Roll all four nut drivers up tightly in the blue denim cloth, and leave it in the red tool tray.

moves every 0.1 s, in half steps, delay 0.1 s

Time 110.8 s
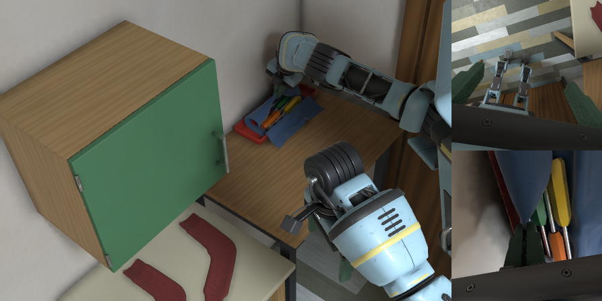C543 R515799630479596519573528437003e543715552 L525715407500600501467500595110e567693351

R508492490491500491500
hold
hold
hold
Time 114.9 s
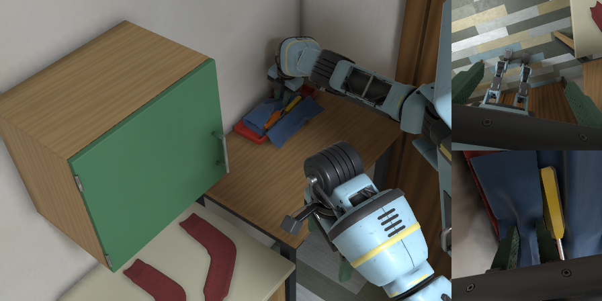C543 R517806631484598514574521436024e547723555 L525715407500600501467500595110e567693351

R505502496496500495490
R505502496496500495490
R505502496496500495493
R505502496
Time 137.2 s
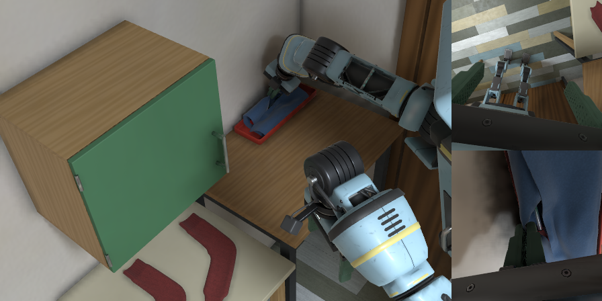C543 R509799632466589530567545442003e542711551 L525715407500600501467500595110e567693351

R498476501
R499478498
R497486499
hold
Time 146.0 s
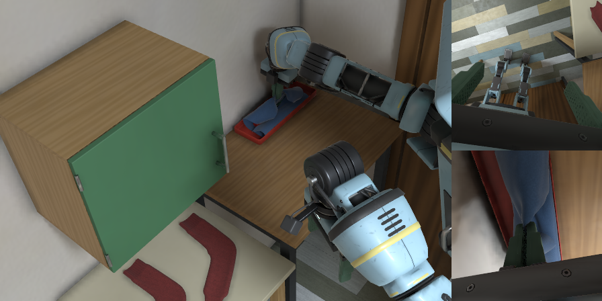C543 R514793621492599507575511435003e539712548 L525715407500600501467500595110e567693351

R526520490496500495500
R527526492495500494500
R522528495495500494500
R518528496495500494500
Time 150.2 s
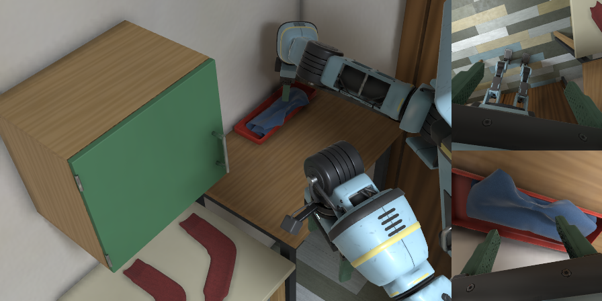C543 R521789621490599506474503404082e538709545 L525715407500600501467500595110e567693351

R483510497500576509500e485508482
R490506498501546506500
R497502499501516502500
hold
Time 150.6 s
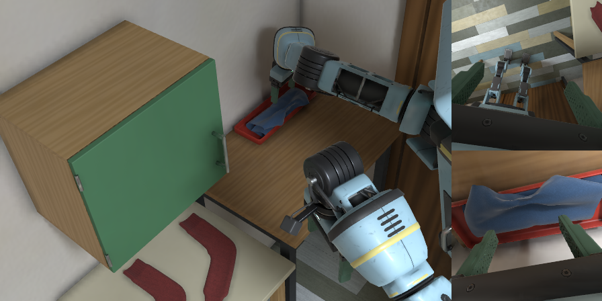C543 R519790620488599510435500424084e535710542 L525715407500600501467500595110e567693351

hold
R495518504497500499500
R489538509497502497500
R488550512497504497500
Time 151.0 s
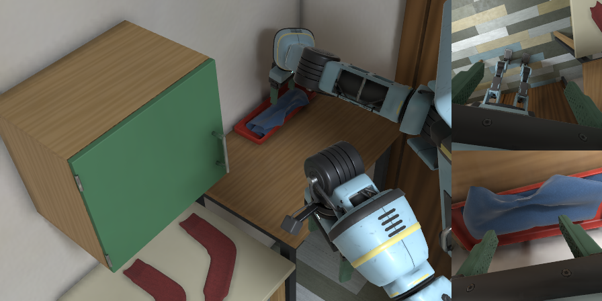C543 R518793620489599509434500425084e535711543 L525715407500600501467500595110e567693351

R491548509497504497500
R495542504
R498534501
R498526501
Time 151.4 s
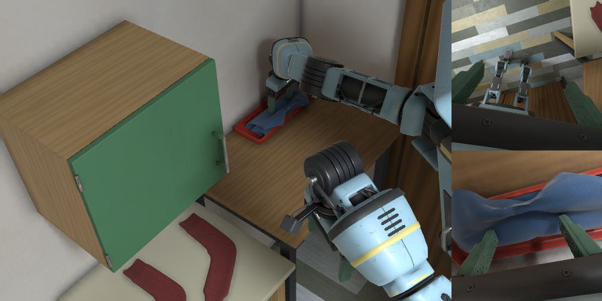C543 R516803622492599508433500426084e539721548 L525715407500600501467500595110e567693351

R498518501
R500510500
hold
hold
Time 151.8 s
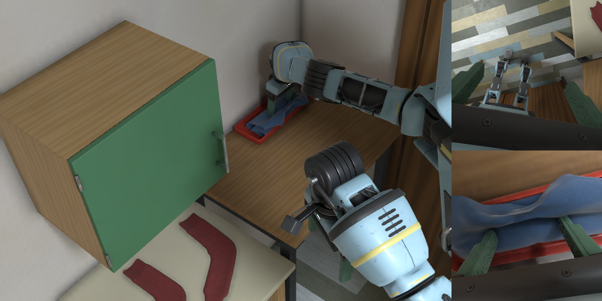C543 R516806622491599508432500426084e540724549 L526715407500600501467500595110e567693351

hold
hold
R497504503
R494504507
R493504508502500499500
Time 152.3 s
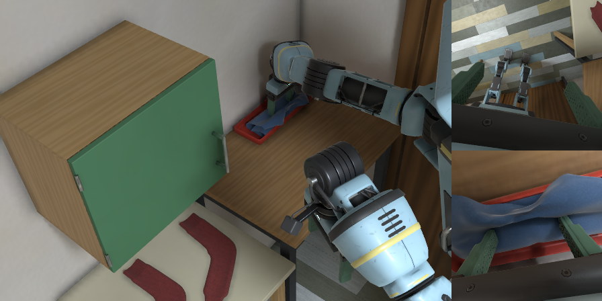C543 R516806622491599507432499426084e541724549 L525715407500600501467500595110e567693351

R491504509
R492504510503500501500
R492502510505500502500
R493502508505500502500
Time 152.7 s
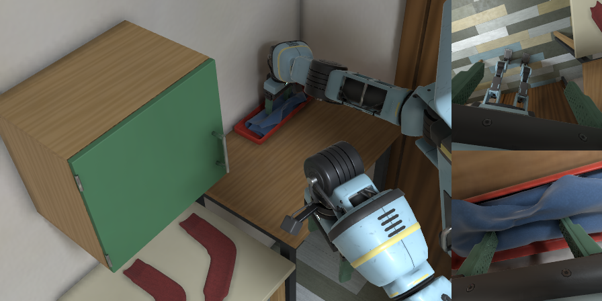C543 R514806624490599508432499426084e543726551 L525715407500600501467500595110e567693351

R494502505503500503500
hold
hold
hold
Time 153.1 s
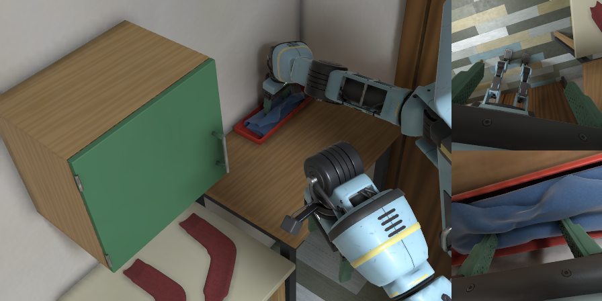C543 R513806625489599511432500426084e543726551 L525715407500600501467500595110e567693351

hold
hold
R498482501
R496462502501500502495
R495456494
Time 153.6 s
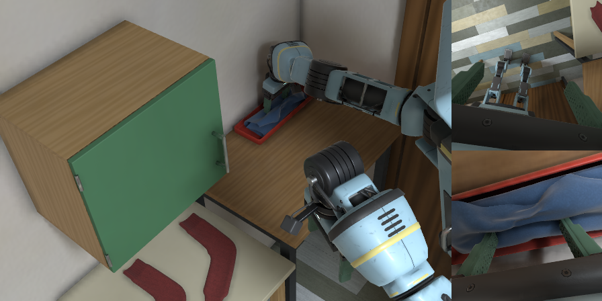C543 R513805626489599511432500426084e542725550 L525715407500600501467500595110e567693351

R496456482500498500483
R495462465498498496500
R493470450496498495483
R494476448495498494500
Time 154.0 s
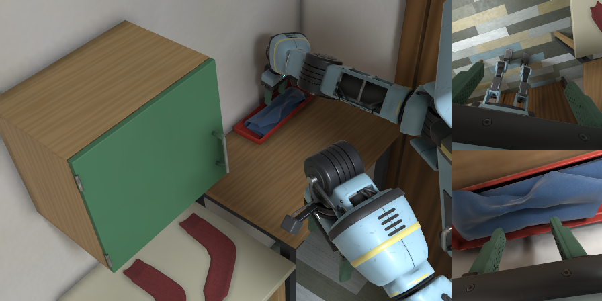C543 R512795622488599511433500426062e537716545 L525715407500600500467500595110e567693351

R496480453495498494492
R495484460496498495500
R495488469497498497500
R499494483
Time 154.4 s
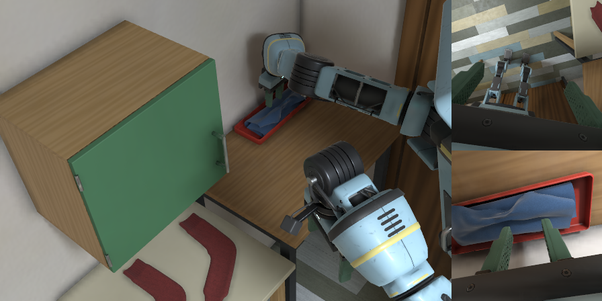C543 R511791611492599507434500425041e531710536 L525715407500600501467500595110e567693351

R500498496
hold
hold
R505528498496500495497
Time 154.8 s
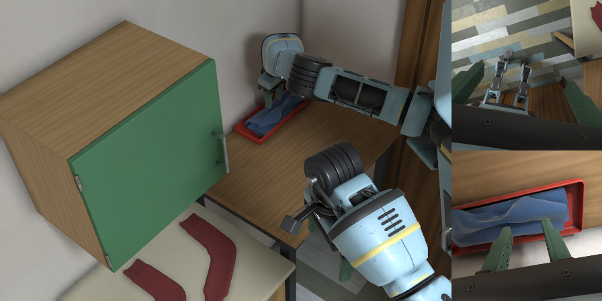C543 R510790609492600506435500424041e530709534 L525715407500600501467500595110e567693351

R508554494493500490496
R508560494494500492500
R505554496496500495500
R501542497
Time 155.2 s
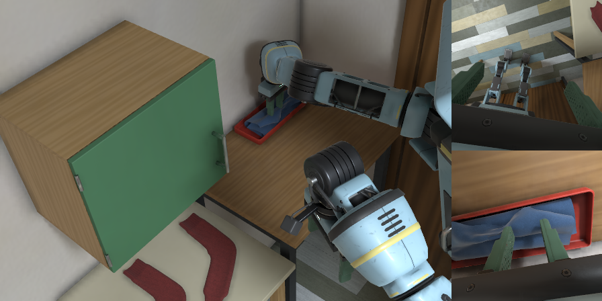C543 R511799608497600503435500424037e531716537 L525715407500600501467500595110e567693351

R502528499
R500514500
hold
R500502500
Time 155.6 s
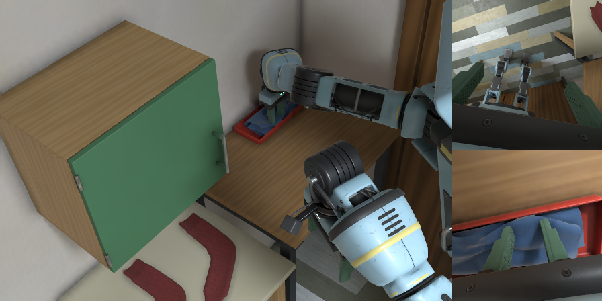C543 R512805608498600502435500424037e532721538 L525715407500600501467500595110e567693351

hold
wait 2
R500502500500500500497
R500506500500500500492
hold
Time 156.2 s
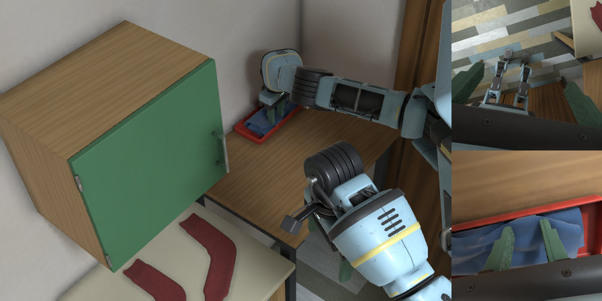C543 R512806608498600502435500424033e532721538 L525715407500600501467500595110e567693351

hold
hold
R500500500500500500493
hold
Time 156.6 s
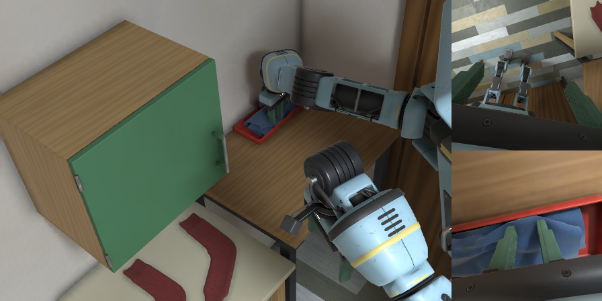C543 R512806608498600502435500424029e532721538 L525715407500600501467500595110e567693351

hold
hold
R500500500500500500493
hold
hold
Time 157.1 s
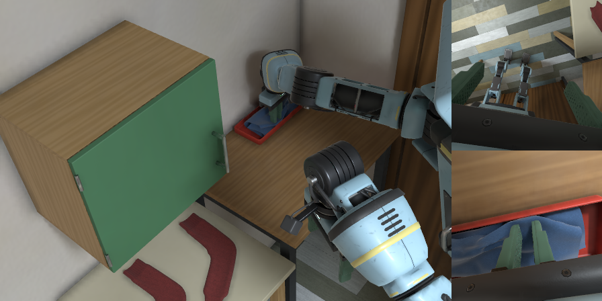C543 R512806608498600502435500424015e532721538 L525715407500600501467500595110e567693351

hold
R500500500500500500494
hold
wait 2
R500500500500500500495
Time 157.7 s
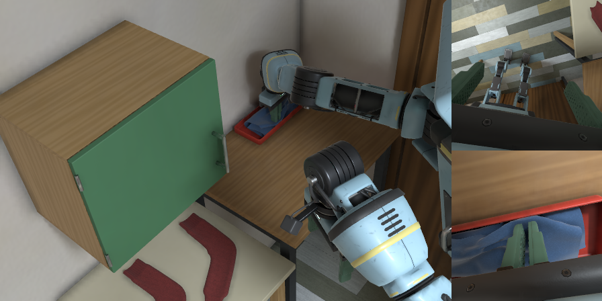C543 R512806608498600502435500424007e532721538 L525715407500600501467500595110e567693351

hold
hold
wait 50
R500498500
R500496500
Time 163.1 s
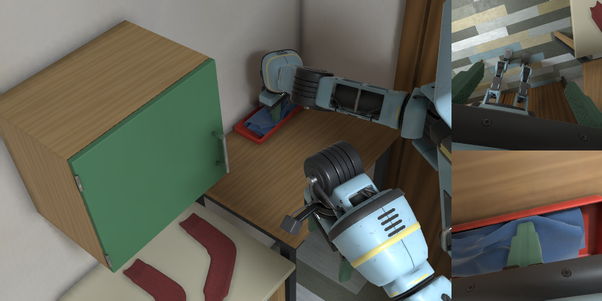C543 R512806608498600502435500424000e532721538 L525715407500600501467500595110e567693351

R500492500
R500490500
R499488498
R500488500
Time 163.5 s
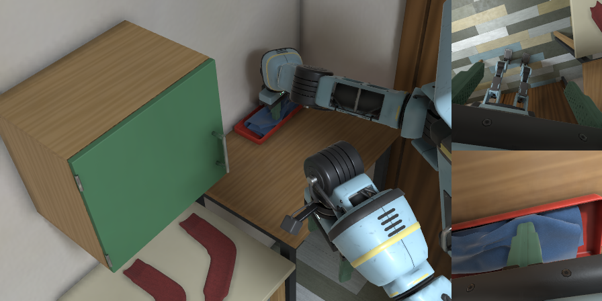C543 R512804608498600502435500424000e532720538 L525715407500600501467500595110e567693351

R500492500
hold
hold
hold
R505480511501500502516
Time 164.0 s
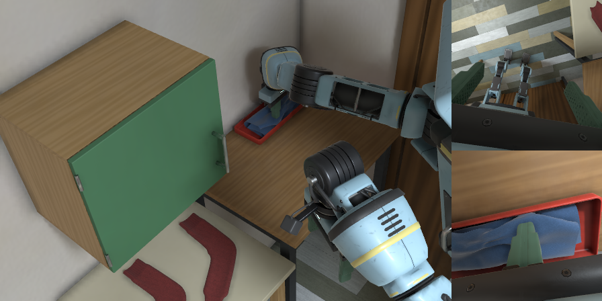C543 R512803608498600502435500424000e532719538 L525715407500600501467500595110e567693351

R512460521502500504524
R519456533502500504500
R523464542503500503512
R528472547503500503500
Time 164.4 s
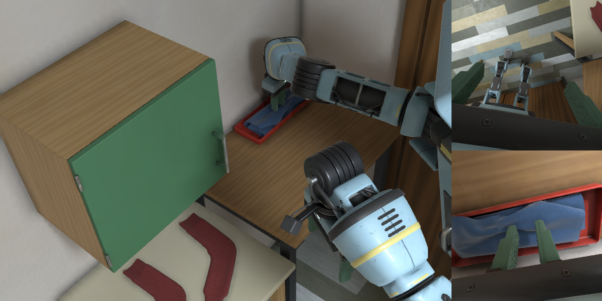C543 R515795613496600503435500424028e533715540 L525715407500600501467500595110e567693351

R524478544
R521482537501500502500
R517488528
R509494516
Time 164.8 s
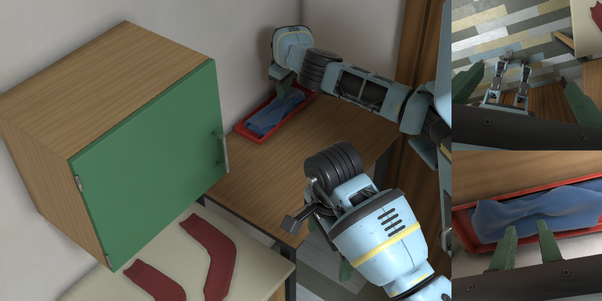C543 R520791622495600505435500424028e538714546 L525715407500600501467500595110e567693351

R502498505500500500503
hold
hold
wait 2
R481522502504504505516
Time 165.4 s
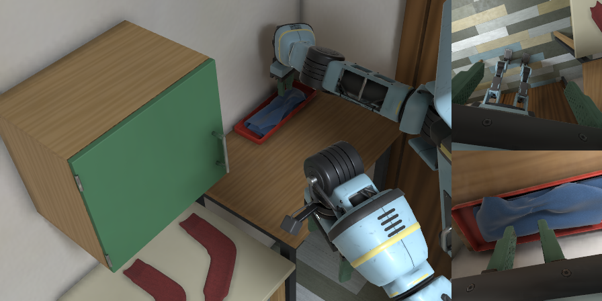C543 R521790623494600505434500424031e539715548 L525715407500600501467500595110e567693351

R465544505508508507527
R464556508508508507500
R472558506505506506500
R490544498501504502500
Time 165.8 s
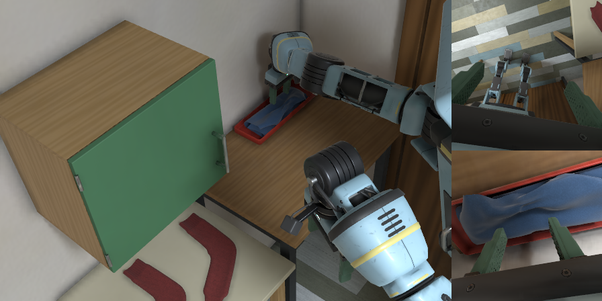C543 R515798624491599509431500427058e540720548 L525715407500600501467500595110e567693351

R508526490498502496500
R517512484495500494500
R518504481493500494500
R517500484493500494500
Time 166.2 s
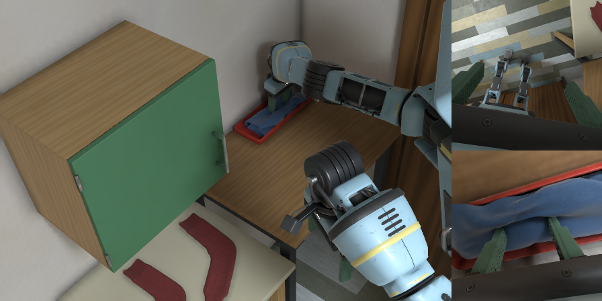C543 R515805622492599508430500429058e540724548 L525715407500600501467500595110e567693351

R516500486492500493500e501494502
Re504496505
R504500498
hold
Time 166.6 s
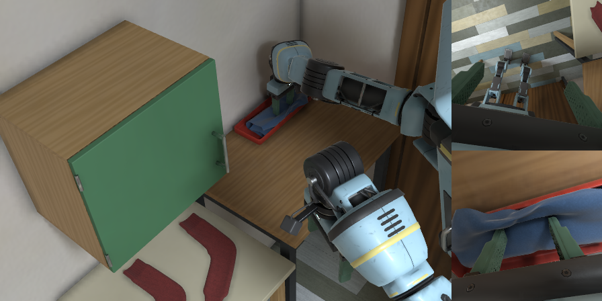C543 R518805620497600504430500429058e540723548 L525715407500600501467500595110e567693351

hold
R500504500
R498506501
hold
